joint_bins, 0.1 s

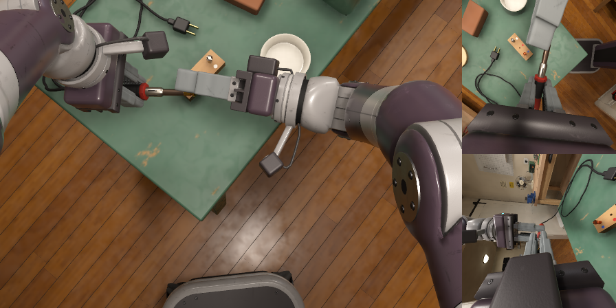R joints 0 63 30 69 -74 -75 90, 547 19 162, 33 93 -17, 23 -25 -94, 9. L joints -4 54 14 71 21 43 67, 548 97 143, -2 -24 -97, -98 19 -2, 19. Torso joints 878. Camera 339 -13 824, 16 -2 -99, -11 -99 0

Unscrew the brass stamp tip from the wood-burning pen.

127 128 128 127 129 128 128 0 128 128 129 129 131 128 127 0 128
